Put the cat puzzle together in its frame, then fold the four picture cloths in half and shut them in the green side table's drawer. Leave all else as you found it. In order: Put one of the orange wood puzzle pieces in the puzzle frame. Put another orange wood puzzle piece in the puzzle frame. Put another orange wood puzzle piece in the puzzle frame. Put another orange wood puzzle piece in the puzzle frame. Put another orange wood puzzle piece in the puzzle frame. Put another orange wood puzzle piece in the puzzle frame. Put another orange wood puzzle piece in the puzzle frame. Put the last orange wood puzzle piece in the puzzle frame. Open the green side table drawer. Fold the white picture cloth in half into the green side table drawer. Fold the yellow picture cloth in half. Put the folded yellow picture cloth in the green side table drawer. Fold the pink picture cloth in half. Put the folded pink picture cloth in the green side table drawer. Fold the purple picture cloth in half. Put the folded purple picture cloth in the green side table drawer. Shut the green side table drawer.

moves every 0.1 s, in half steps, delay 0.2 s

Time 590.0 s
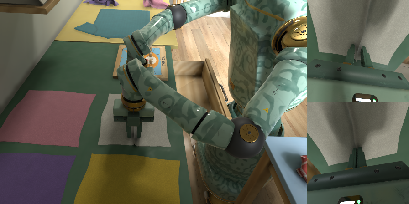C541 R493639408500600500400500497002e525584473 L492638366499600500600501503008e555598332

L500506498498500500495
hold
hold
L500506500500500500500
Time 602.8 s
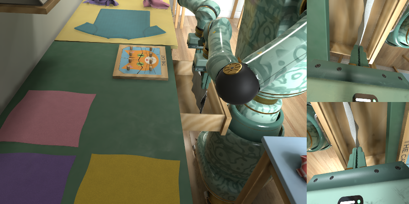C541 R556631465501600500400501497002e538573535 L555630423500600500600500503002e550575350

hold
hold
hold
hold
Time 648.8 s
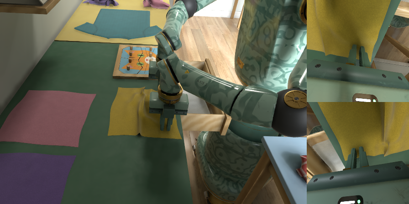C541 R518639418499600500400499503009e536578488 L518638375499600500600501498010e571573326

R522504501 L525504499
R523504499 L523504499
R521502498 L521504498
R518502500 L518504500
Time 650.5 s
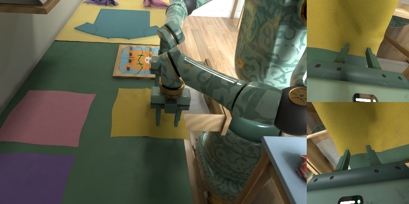C541 R516634418500600500400500503046e535575488 L515633375500600500600500498046e568571327

R463502502500500498505 L459502501498500500505
R469502499 L467502501
R478502499 L475502501
hold
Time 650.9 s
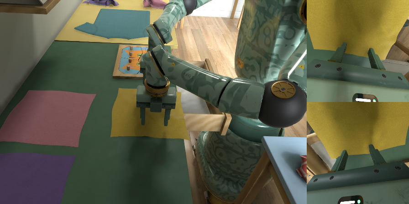C541 R507634418501600500400501502060e535573484 L505633375501600500600499498060e562572333

R498498502 L498498502
hold
hold
R500504500 L500502500
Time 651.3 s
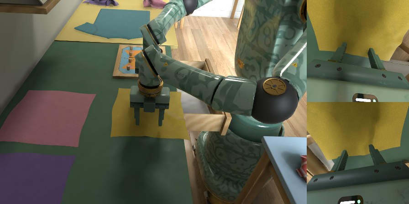C541 R505634418501600500400501502060e535573484 L503633375500600500600500498060e562572334

R500508500 L500508500
R500512500 L500512500502500502500
R500516500500498502500 L502514500
R500514500 L502512500
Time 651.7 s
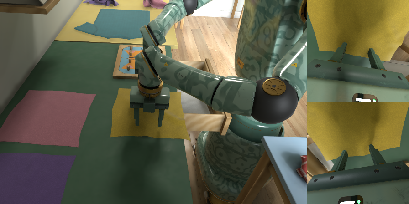C541 R505635418501600500400501502060e536574483 L503634375500600500600500498060e562573334

R500510500 L500508500
L500504500
hold
hold
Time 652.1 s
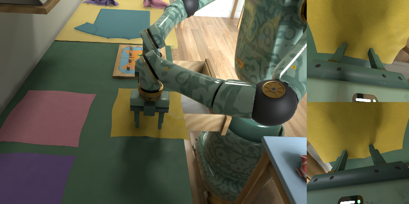C541 R505638418500600500400500502060e536575483 L503637375499600500600501498060e562574334

R500500502
R500502502 L502502500
R500506500 L502506500
R502506500 L500506500
R502506500 L500506500
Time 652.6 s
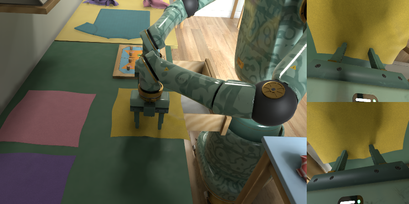C541 R504639418500600500400500502060e537575483 L503638375499600500600501498060e562574334

R500508500 L502508500
hold
hold
hold
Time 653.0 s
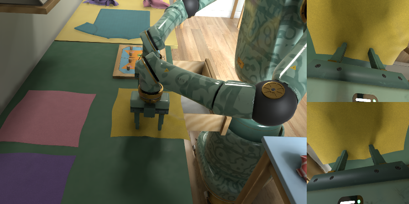C541 R504639418500600500400500502060e537575482 L503638375499600500600501498060e562574334

hold
hold
R500506500
R500506500500500500500
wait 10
L502506500500500498500
hold
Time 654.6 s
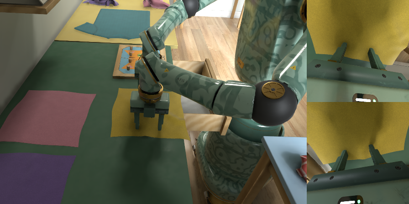C541 R504639418500600500400500502060e537575482 L503638375499600500600501498060e562574334

L502508500
hold
hold
R502508500500500500496 L502508500500500498496
hold
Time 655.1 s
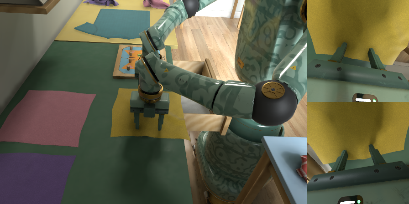C541 R504639418500600500400500502060e537575482 L503638375499600501600501498060e562574334

hold
R500506500
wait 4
R500508500500500500495 L502510500498502500495
hold
R500506500 L502508500500500498500
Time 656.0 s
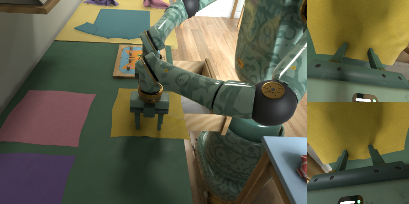C541 R505639418500600500400500502057e537575482 L503638375499600500600501498056e562574334

hold
hold
R500500500 L500500500500500500500
hold
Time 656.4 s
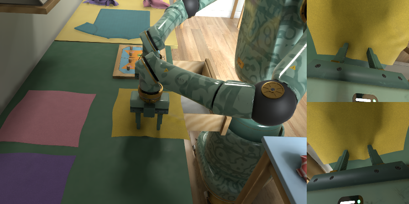C541 R505639418500600500400500502053e537575482 L503638375499600500600501498053e562574334

R500500500500500500504
hold
hold
R500502500500500500497
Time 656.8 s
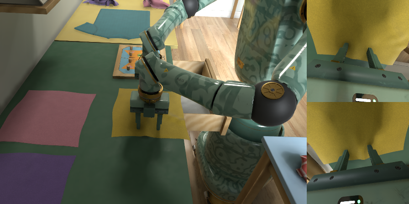C541 R505639418501600500400501502056e537575482 L503638375499600500600501498052e562574334

L500504500
R500504500 L500506500
R500506500 L500508500
R500508500
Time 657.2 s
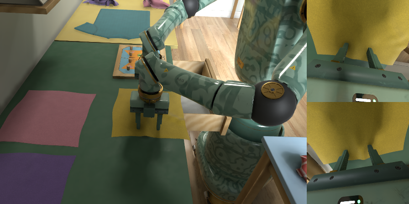C541 R505639418500600500400500502054e537575482 L503638375499600501600501498052e562574334

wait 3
R500506500
hold
R500506500500500500493 L500508500500500500495
R500508500
hold
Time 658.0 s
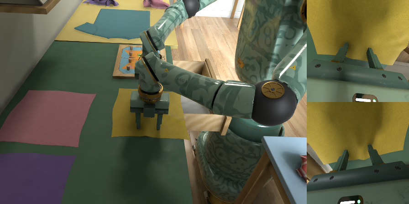C541 R505639418500600500400500502048e537575482 L503638375499600501600501498049e562574335

R500506500
hold
hold
R500508500500500500494 L500506500500500498494
hold
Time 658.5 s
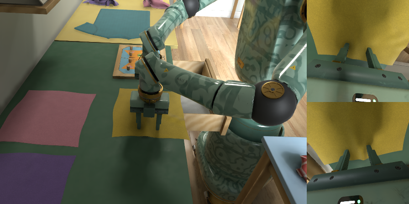C541 R505639418500600500400500502048e537575482 L503638375499600501600501498049e562574335

L502508500500500500500
R500506500
hold
R500500500 L500500500500500500500
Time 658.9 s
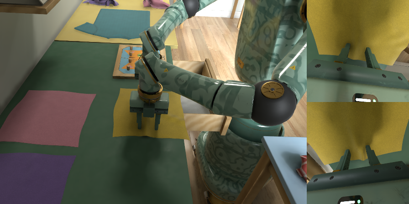C541 R505639418500600500400500502043e537575482 L502638375499600501600501498043e562574335

R500500500500500500503
hold
hold
hold
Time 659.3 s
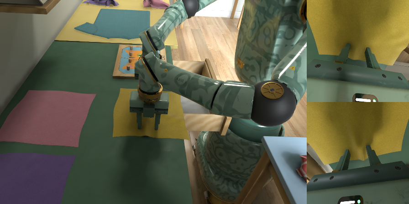C541 R505639418501600500400501502046e537575482 L502638375499600501600501498043e562574334

R500498500 L500496500
R500494500500500500503 L500494500500500500505
R502494500 L502494500
R504494501500500500507 L506494499500500500507
R506496499 L508496500
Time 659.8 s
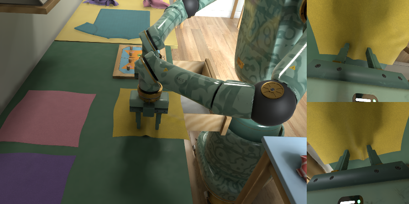C541 R504638418501600500400501502049e537575482 L502637375499600501600501498048e562574334

R506498499500500500507 L510498500500500500508
R508500502 L510500500
R508498502 L508498500
L506498501
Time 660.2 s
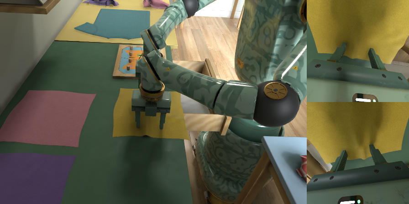C541 R506638418501600500400501502063e536575483 L504637375499600501600501498063e563574333

R502500500
hold
hold
L500500500
L500502500
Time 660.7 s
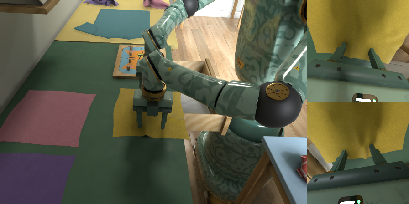C541 R506638418501600501400501502063e536575483 L505637375499600501600501498063e564573333

R502502500 L502502500
L502502500498500500500
R500500500
hold
hold
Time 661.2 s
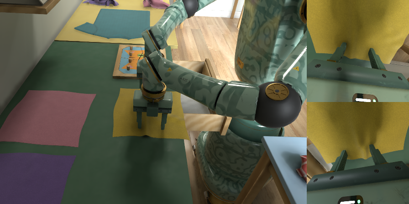C541 R506638418501600501400501502063e537575483 L505637375500600500600500498063e563574333

hold
R502502500
R502504500 L500502500
R500506500 L500506500
R500506500 L502506500
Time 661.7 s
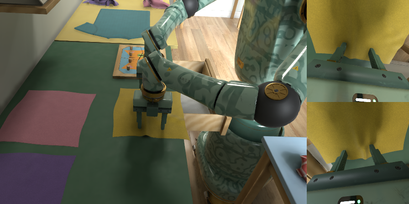C541 R506639418501600500400501502063e537576483 L505637375500600500600500498063e563574333

R502506500 L502506500
L502508500500500500497
L502506500500500500490
hold
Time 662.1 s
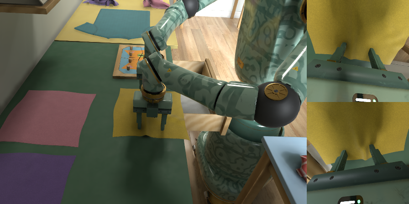C541 R506639418500600500400500502062e537576482 L505638375499600500600501498061e563574333

L500506500500500500509
hold
hold
hold
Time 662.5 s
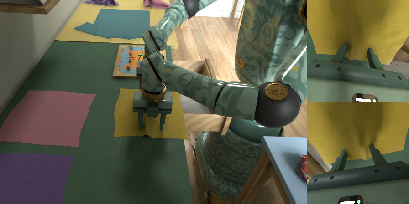C541 R506639418500600500400500502062e537576482 L505638375499600500600501498062e563574333

hold
R502506500498500500493 L502506498500500500494
hold
hold
R500508500
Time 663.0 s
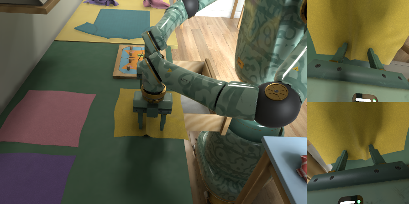C541 R506639418500600500400500502056e537576483 L505638375499600500600501498057e564574333

R500506500500502500495 L500506500500500500494
hold
R500506500500500500500
hold
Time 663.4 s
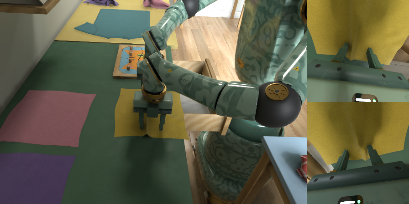C541 R506639418500600500400500502052e537576483 L505638375499600500600501497052e564574333

R500506500500500500493 L500508500498500500494
hold
L500506498
R500508500
R500506500500500500494 L500506498500500500494
hold
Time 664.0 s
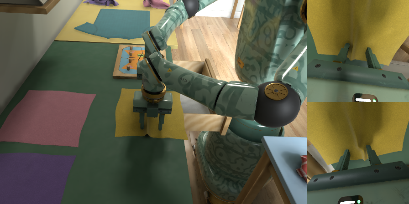C541 R506639418500600500400500502046e537576483 L505638375499600500600501497046e563574333

hold
L500508500
R500508500500500500494 L500506500500500500494
hold
R500506502
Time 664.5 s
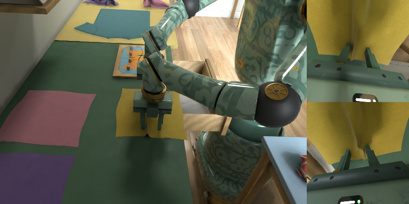C541 R506639418500600500400500502037e537576483 L505638375499600500600501497036e563574333

L500508498
R500506500500500500494 L500508498500498500494
L500506498
L500506498498500500500
hold
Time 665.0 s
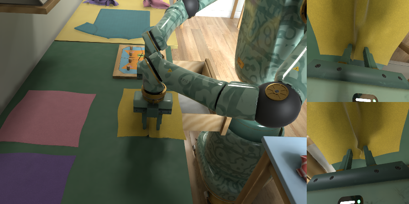C541 R507639418500600500400500502031e537576483 L505638375499600501600501498032e564574333

R500508502500500500493 L500506500500500500493
hold
R500506502
hold
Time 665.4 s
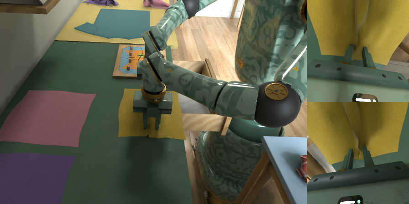C541 R506639418500600500400500502026e537576483 L505638375499600500600501498026e564574333

R500506500500500500494 L500508498500500500494
hold
R500508500
L500506500
